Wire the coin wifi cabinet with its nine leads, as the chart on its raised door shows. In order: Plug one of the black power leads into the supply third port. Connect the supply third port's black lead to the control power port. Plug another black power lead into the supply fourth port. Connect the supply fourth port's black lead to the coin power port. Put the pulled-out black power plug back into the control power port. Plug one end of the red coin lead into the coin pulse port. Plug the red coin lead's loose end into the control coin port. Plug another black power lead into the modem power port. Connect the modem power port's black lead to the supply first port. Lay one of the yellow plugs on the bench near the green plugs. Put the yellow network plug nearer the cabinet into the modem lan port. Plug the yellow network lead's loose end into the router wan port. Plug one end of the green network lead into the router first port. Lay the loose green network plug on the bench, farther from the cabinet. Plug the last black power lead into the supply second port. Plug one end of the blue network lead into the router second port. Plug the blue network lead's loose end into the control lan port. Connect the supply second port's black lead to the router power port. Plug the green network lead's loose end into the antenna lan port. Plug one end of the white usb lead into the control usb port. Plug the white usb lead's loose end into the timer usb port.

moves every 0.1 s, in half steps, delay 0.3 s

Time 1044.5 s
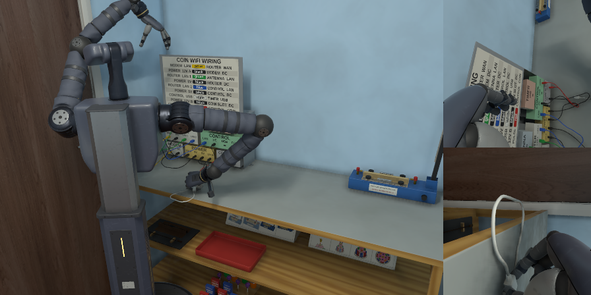C520 R461706663499570571400500499003t518535624i515562626m507544566r490542558l478541553e538613614 L422537692483597515402485485096t515512623i521394624m504394625r487393622l472396602e353533651

Rt500499500i500501500
Rt500498500i500502500
Rt500497500i500503500
Rt500496500i500504500
Rt499494500i500505499m500500502r500499502l500499502
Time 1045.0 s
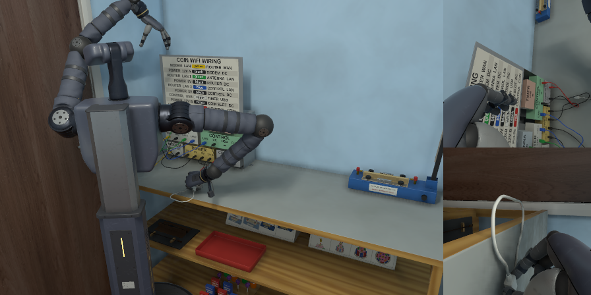C520 R461706663499570571400500499005t518534624i515563626m507544566r490542558l478541553e538613614 L422537692483597515402485485096t515512623i521394624m504394625r487393622l472396602e353533651

Ri500503499r500498503l500499504
Rt498496500i500501499m500498505r500499503
Rl500500503
Rm500499504r500500502
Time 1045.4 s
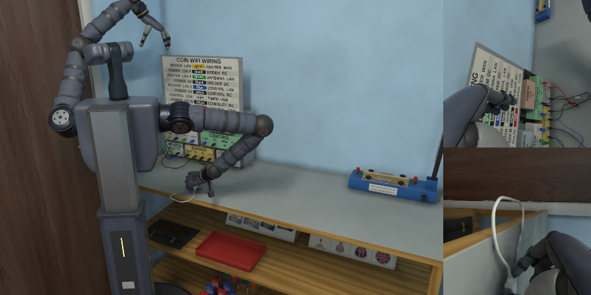C520 R461706663499570571400500499012t517529624i515568626m507544567r490542559l478540554e538613614 L422537692483597515402485485096t515512623i521394624m504394625r487393622l472396602e353533651

R500494497r500500502l501500502
R500486494m499500502r500500502
R500468484m499501502r500500502
R500450473r500500502l500499501
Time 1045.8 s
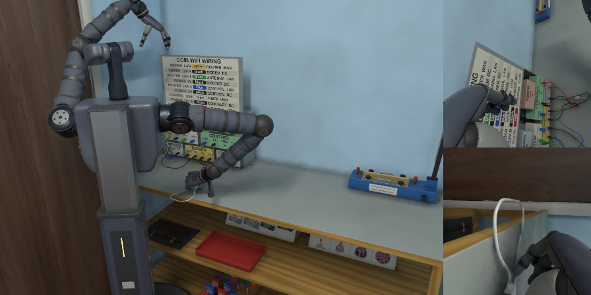C520 R461706663499570571400500499014t516526624i515568625m507543572r490541562l478540557e538612614 L422537692483597515402485485096t515512623i521394624m504394625r487393622l472396602e353533651

R501444469
R498446472
R499460480r500499501
R499478489
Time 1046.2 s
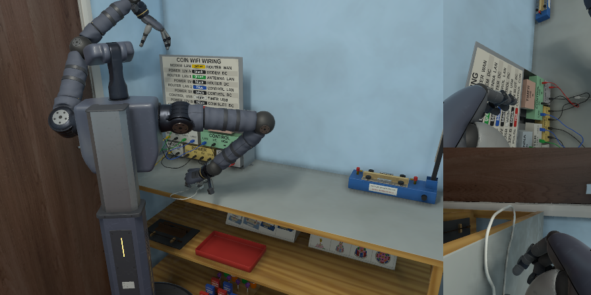C520 R461698659499571571400500499015t516526624i515569625m506543574r490541565l478539559e540605609 L422537692483597515402485485096t515512623i521394624m504394625r487393622l472396602e353533651

R500490497
R500496500
hold
hold
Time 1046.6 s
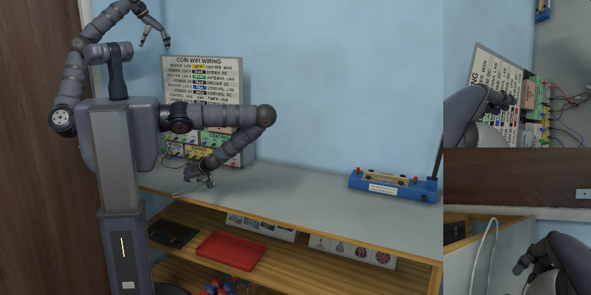C520 R461690655499570571400500499015t516526624i515569625m506543574r490540566l478539559e540599605 L422537692483597515402485485096t515512623i521394624m504394625r487393622l472396602e353533651

R501500508t500504500i500496500
R501500520500502500500
R503500545500508503500
R505502571500516506500t500499500i499500500
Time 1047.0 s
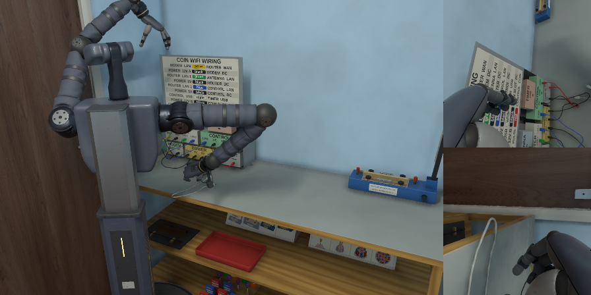C520 R461690656499570571400500499014t516527624i515568625m506543574r490540566l478539559e540599605 L422537692483597515402485485096t515512623i521394624m504394625r487393622l472396602e353533651

R505502589501526508500t500503499i500496499r500500499
R504500599499534510500t500501500i500498500r500501500
R506500603498538509500t500502499i501497499e491540553
R504500599496540507500t500507498i501492498m500500498r500500498l501501498
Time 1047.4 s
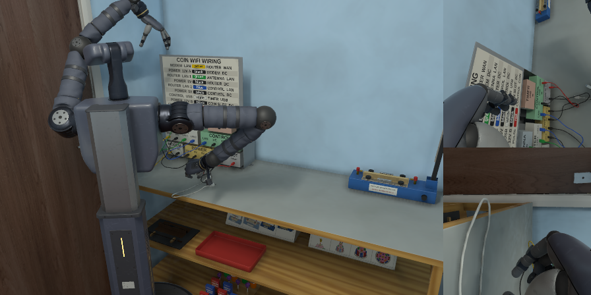C520 R462691672506571571401495513008t516531624i515564625m506543574r490540566l478539559e540604610 L422537692483597515402485485096t515512623i521394624m504394625r487393622l472396602e353533651

R502500571496540505500t499500500i499500500m500500501r500499500l501500500
R501506530493540502500t500504499i500496499m500500499r500500499l500500499
R496518478490538496500t501508498i501492498m500500497r500500497l500500498
R491532437488534492500t500498501i500501501m500500501r500500501l500500501
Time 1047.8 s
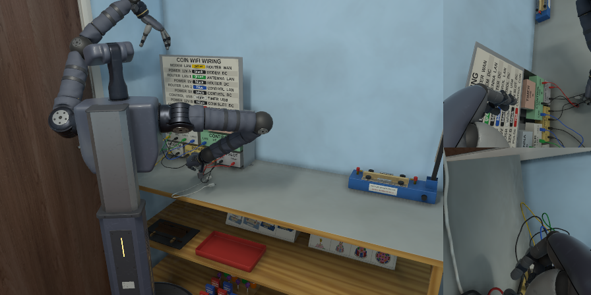C520 R464691689520573565408491538002t516535623i516559624m506543573r490540565l479539558e537613621 L422537692483597515402485485096t515512623i521394624m504394625r487393622l472396602e354533651

R492548442491528492500t500501500i500499500m501500500r499500500l501500500
R495556469494520495500t499493502i499507502m500500502r500500502l500500502
R498550490495510496500m500500501r500500501l500500501
R500536497
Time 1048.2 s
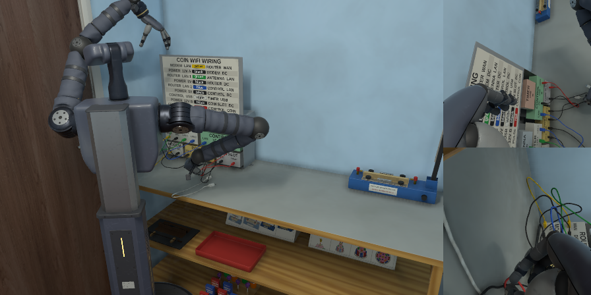C520 R463697681537576553420498560000t516536623i516558624m506543573r490540565l479539558e534621626 L422537692483597515402485485096t515512623i521394624m504394625r487393622l472396602e354534651

R500522500t500498501m500500501r500500501
R498510499
R500504500
hold
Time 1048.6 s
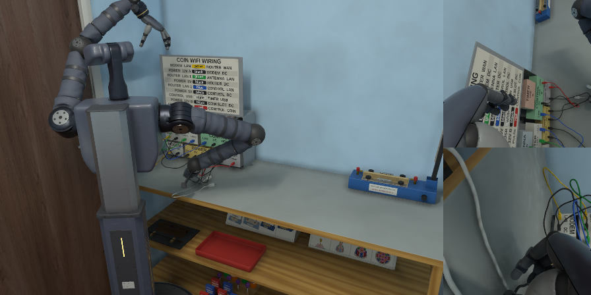C520 R463706679541577549423500564006t515531624i516562625m506543574r490540566l478539559e531627629 L422537692483597515402485485096t515512623i521394624m504394625r487393622l472396602e354534651

Ri499501500
hold
Rt500505500i500498501
Ri500497501
Rt500505500i500496500
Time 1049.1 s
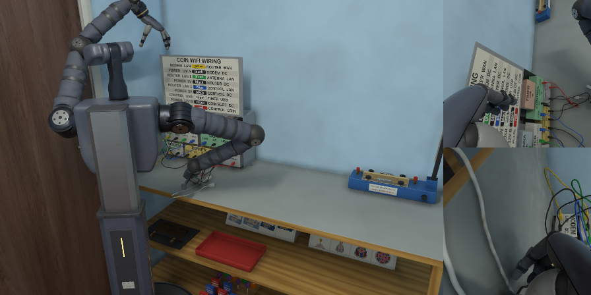C520 R463706679541577549423500564006t515531624i515562625m506543574r490540566l478539559e531627629 L422537692483597515402485485096t515512623i521394624m504394625r487393622l472396602e354533651

Rt500505500i501493500
R503504500t500505500
Rt500505500i501492499
Rt500505500
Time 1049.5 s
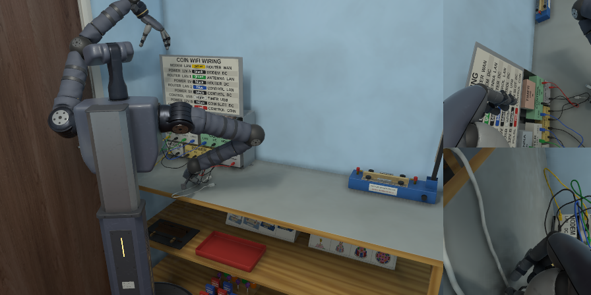C520 R463706679541577550423500563000t515537624i516559626m506543574r490540566l478539559e531627629 L422537692483597515402485485096t515512623i521394624m504394625r487393622l472396602e354534651

Rt501505498i502490497m500500499r500500499
Rt501509496i502485495m500500497r500500497l500501498
Rt501513494i503481493l501500497
Rm500500497r500500497l501501497
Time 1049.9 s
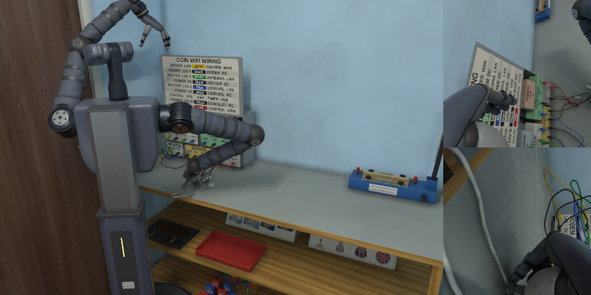C520 R463706680541577550423500563000t515542624i516555626m506543574r490540566l478539559e531627629 L422537692483597515402485485096t515512623i521394624m504394625r487393622l472396602e354534651

Rm500500497r500500497l501501498
Rm500500497r500500497l501500498
R498504496m500500497r500500497l500500498
R492504491m500500497r500500497l500500498
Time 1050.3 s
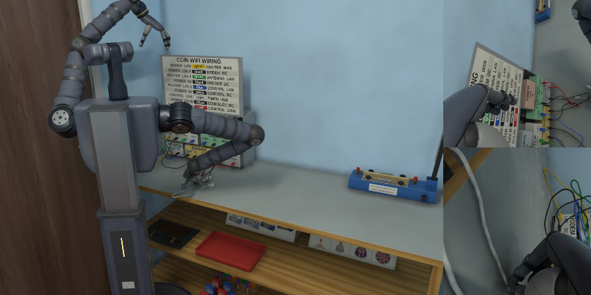C520 R463706679541577550423500564000t514543623i516552626m506544570r490540562l479540556e531627629 L422537692483597515402485485096t515512623i521394624m504394625r487393622l472396602e354534651

R482502481m500500497r500501497l500500498
R470502474m500500497l500501498
R459502467m500500497r500501498l500501498
R456502465m500501498e476534519
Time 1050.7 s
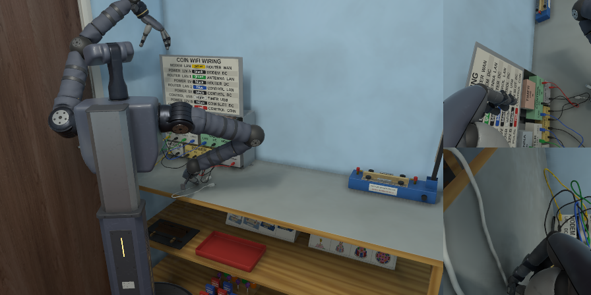C520 R461706677541577550423500564000t514543623i517552626m506544566r490540558l479540553e530629629 L423537692483597515402485485096t515512623i521394624m504394625r487393622l472396602e354534651

R455502463m500501498r499501499l500501499
R454502465m500501499
R453500462r500502499
R453500462t503512496
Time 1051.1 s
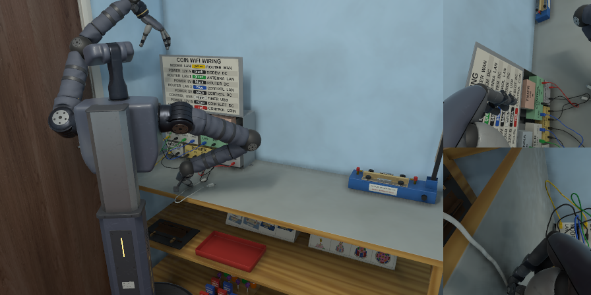C520 R453706671541577550423500564000t514543623i517552626m506544563r490541557l478541552e526636632 L422537692483597515402485485096t515512623i521394624m504394625r487393622l472396602e354533651

R458500466r500501499
R464500471
R476500482
R485500490
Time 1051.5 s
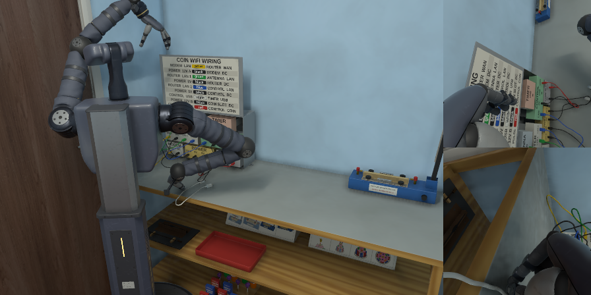C520 R443706664541577549423500564000t514542624i517551626m506545563r490543556l478542551e520645634 L422537692483597515402485485096t515512623i521394624m504394625r487393622l472396602e354533651

hold
hold
Rt501505498i501493497m500501498r500501499l500501498
Rt501502499i501496499m500500501r500500501l501500500
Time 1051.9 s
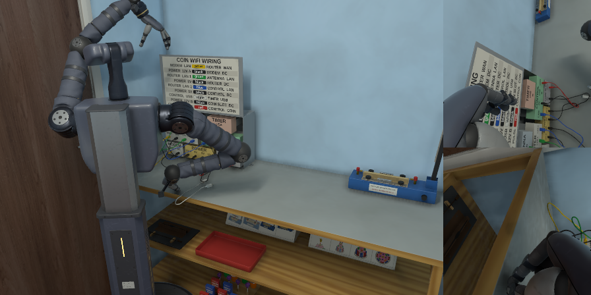C520 R440706661541577549423500564000t514542624i517551626m506545563r490543556l478542551e517649634 L422537692483597515402485485096t515512623i521394624m504394625r487393622l472396602e354533651

Rt501501499m500499502l500499501
Rt501497500i500501500m500499505r500500503l501498503
Rt501489500i499510500m500500506r500499503l501497504
Rt500485500i498517500m500501507r500499505l500499505
Rt500487500i498520500m500500506r500499504l500499503
Ri499513499m500500503l500500502
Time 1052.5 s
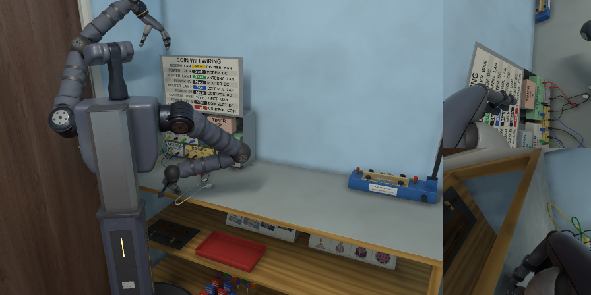C520 R440706661541577549423500564000t514539624i517552626m506544566r490543558l478541552e517649634 L422537692483597515402485485096t515512623i521394624m504394625r487393622l472396602e354533651

Ri499504500m500500502r500500502l500500502
Rt501500500i500499500m500500501r500500502
hold
Rm500499501r500500502l501500502
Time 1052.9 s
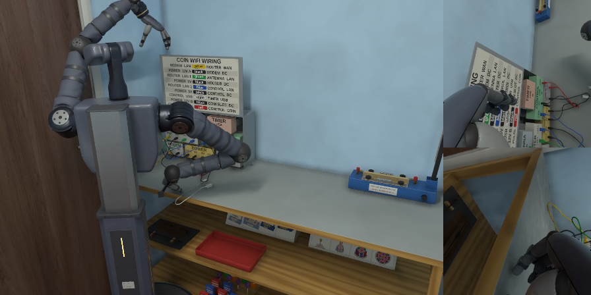C520 R440706661541577549423500564018t514525624i515571625m506544572r490542562l478539557e517649634 L422537692483597515402485485096t515512623i521394624m504394625r487393622l472396602e354533651

hold
R497494497r500499501
R495484493r500499501e496500507
R491462486e492504509
R485444481e489508506
R482444481e486512507
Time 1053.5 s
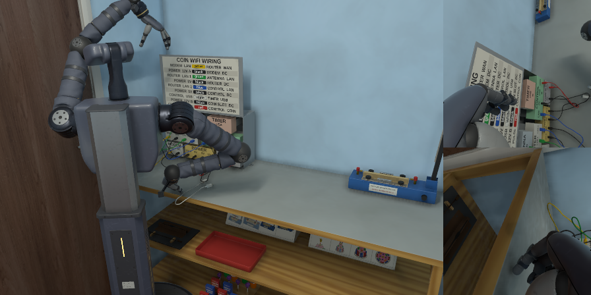C520 R439705661541577549423500564016t515525624i515570626m507544574r490541565l479539559e516649634 L422537692483597515402485485096t515512623i521394624m504394625r487393622l472396602e354533651

R489466488
R495488496t500500501
R500498500
hold
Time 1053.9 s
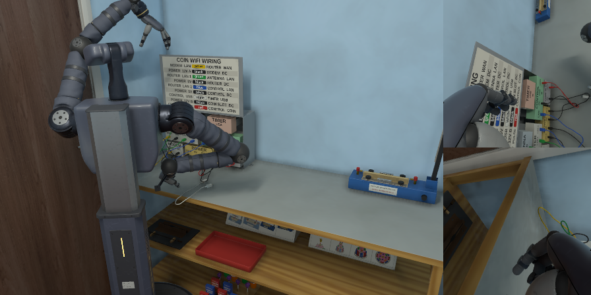C520 R436695657541577549423500563016t515525624i515570626m507544574r490541566l479539560e514650636 L422537692483597515402485485096t515512623i521394624m504394625r487393622l472396602e354533651

hold
R505500507t500505500i500496500
R512498516t500506500i500495500
R528496535500492500500i500495500
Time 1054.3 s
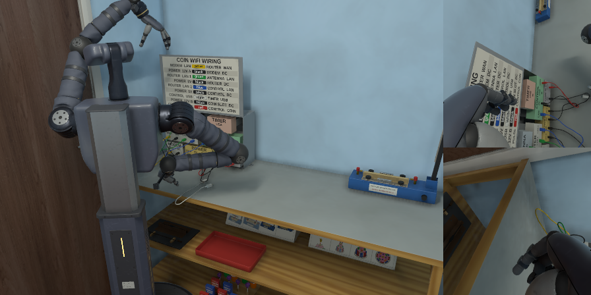C520 R436694657541577549423500564016t515525625i515570626m507544574r490541566l479539560e514651636 L422537692483597515402485485096t515512623i521394624m504394625r487393622l472396602e354534651

R543496554500482500500t500505499i500496499
R562494572500472500500t500501500i500499500
R572494581502466501500
R575492584502462501500
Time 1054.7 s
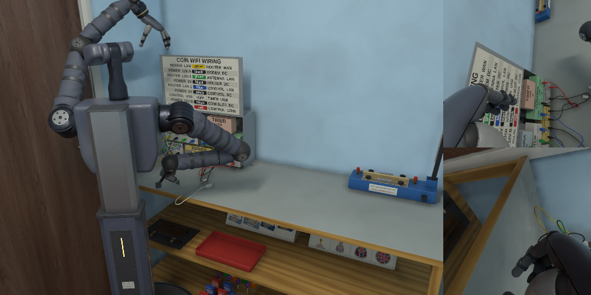C520 R440694662539577551420500560008t515531625i515565626m507544574r490541566l479539560e522641635 L422537692483597515402486485096t515512623i521394624m504394625r487393622l472396602e354533651

R577496583500460500500t500499500
R574510580499460502500
R568526575500462503500
R548542552502470501500
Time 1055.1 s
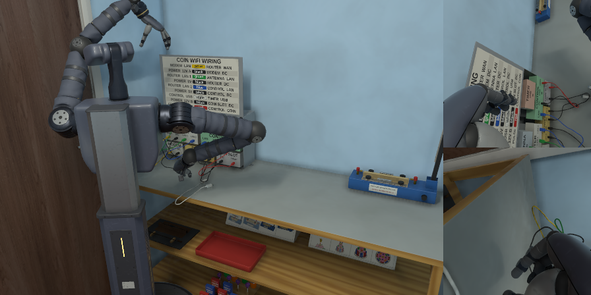C520 R455692680526576560408501539008t515532625i515564626m507544574r490541566l479539560e536616625 L423537692483597515402485485096t515512623i521394624m504394625r487393622l472396602e354534651

R524552524500480500500
R508548507
R502534501
R498520499500500500500
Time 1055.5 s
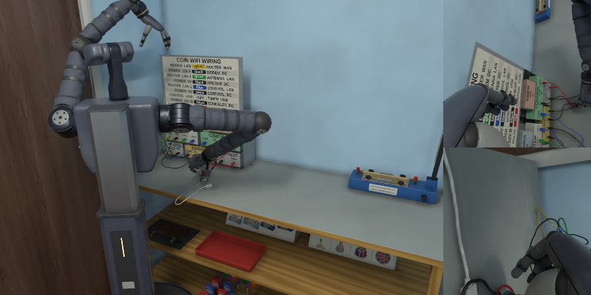C520 R466699693510576564401500515008t515531625i515564626m507544574r490541566l479539560e537614623 L423537692483597515402485485096t515512623i521394624m504394625r487393622l472396602e354534651

R498510499
hold
hold
Ri500499500
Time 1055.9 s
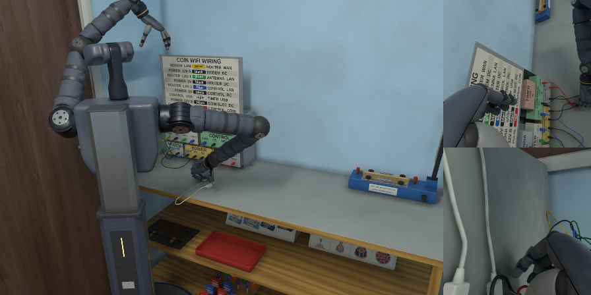C520 R467706693509576564401500513008t515531625i515564626m507544574r490541566l479539560e536618624 L422537692483597515402485485096t515512623i521394624m504394625r487393622l472396602e354533651

hold
Rt500505500i500495500
R500502500i500494500
Rt500505500i501494500
Rt500505500i501493500
Rt500505500i501492499
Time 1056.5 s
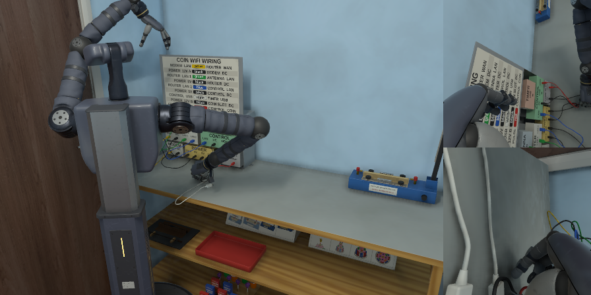C520 R467706693509576564401500513005t515533625i515562626m507544574r490541566l479539560e536618624 L422537692483597515402485485096t515512623i521394624m504394625r487393622l472396602e354534651

Rt500505500i501491499
Rt500505500i501492498
Rt500507499i501492498
Rt500507499
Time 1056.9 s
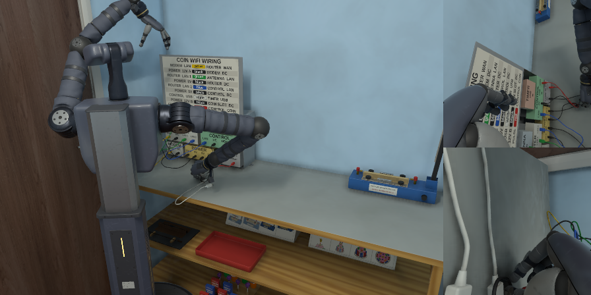C520 R467706693508576564401500513000t515539625i516556626m507544574r490541566l479539560e536618624 L422537692483597515402485485096t515512623i521394624m504394625r487393622l472396602e354533651

R500500500t500505499i501495499
R500494500t501509497i502489497m500500499r500500499l500500499
R500482500t501515494i503483494m500500497r500500497l500500497
R499470502t501513495i503485495
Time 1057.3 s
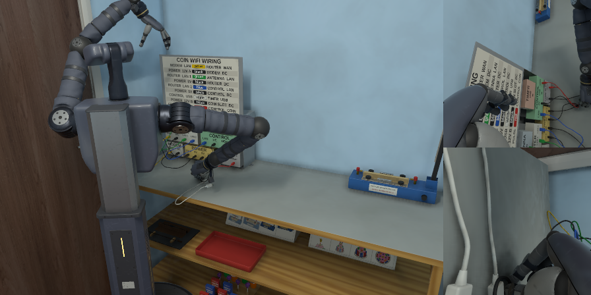C520 R467706693508576564401500513000t515541626i516555627m507544574r490541566l479539560e536618624 L422537692483597515402485485096t515512623i521394624m504394625r487393622l472396602e354534651

R495456503t500510497i501489497m500500497r500500497
R485446508m500500497r500500497l501501498
R469450518m500500497l501501498
R452466527i502490497m500500497r500500497l500501498e489490546
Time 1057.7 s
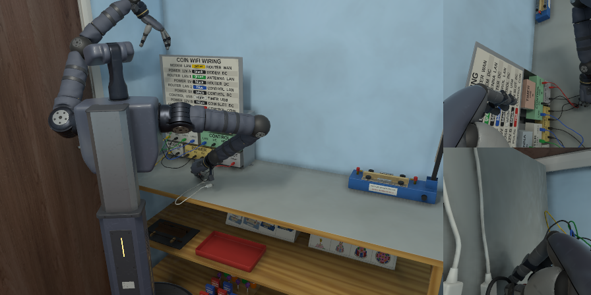C520 R466700694509576564401500513000t516540625i517554626m507544571r490540563l479539557e537613624 L423537692483597515402485485096t515512623i521394624m504394625r487393622l472396602e354534651

R443494532m500500497r500501498l500500498e478508565
R443518532m500501498l500500498
R459540523r499501499
R477552512
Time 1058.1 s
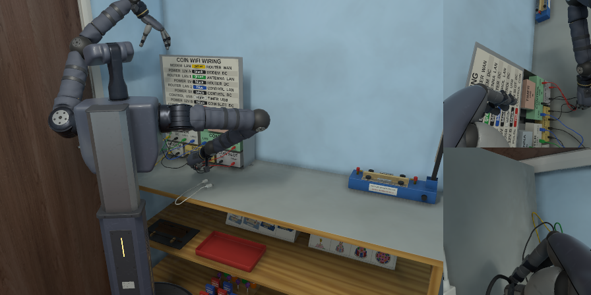C520 R459693698508576564401500513000t515540626i516554626m507544567r490541560l479541554e534611632 L423537692483597515402485485096t515512623i521394624m504394625r487393622l472396602e354533651

R492548503
R497534500
R500520500
R499510502
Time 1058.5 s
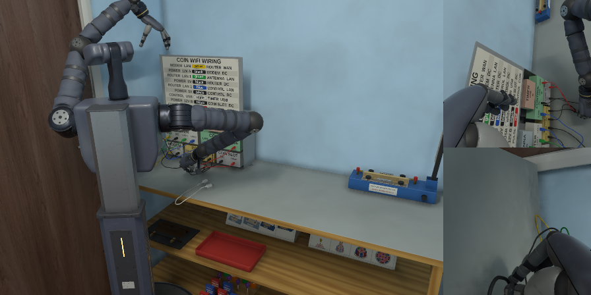C520 R451702702509577564401500513000t516540626i517554626m507545566r490542558l479541553e530619639 L422537692483597515402485485096t515512623i521394624m504394625r487393622l472396602e353533651

R500506500
hold
hold
hold
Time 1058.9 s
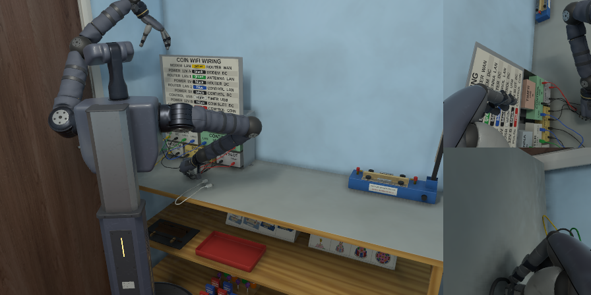C520 R451706702509576564401500513000t516540626i517554626m507545566r490542558l478541553e529622639 L422537692483597515402485485096t515512623i521394624m504394625r487393622l472396602e353533651

Rt500508497i501492497
Rt500499498i500500499m500499504r500500502l500500502
Rt500490499i499510500m500499507r500500504l501499506
Rt500488499i498518500m500499508r500499503l500499505
Rt499488499i498519499r500500502l500499504
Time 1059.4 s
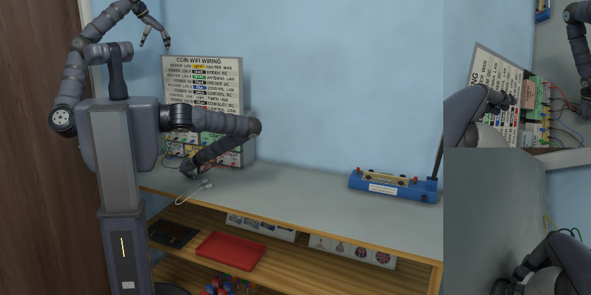C520 R451706702509576564401500513000t516539626i517553626m507545566r490542558l478541553e529622639 L422537692483597515402485485096t515512623i521394624m504394625r487393622l472396602e353533651

Rt499494500i499509498r500500502
Ri500501499r500500502
Ri500497500r500500502l501500501
Rr500500502
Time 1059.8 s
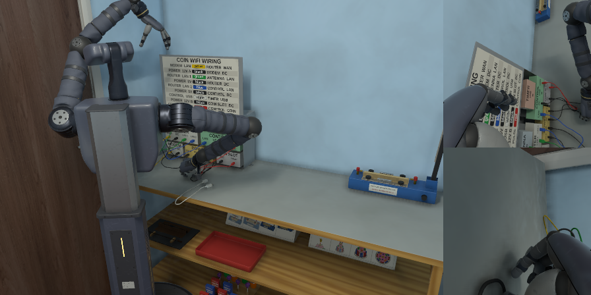C520 R451706702509576564401500513015t515526624i515570626m507543574r490541562l478539559e529622639 L422537692483597515402485485096t515512623i521394624m504394625r487393622l472396602e353533651

hold
R498496499r500499501
R498488496r500499501
R499472489
R498454477
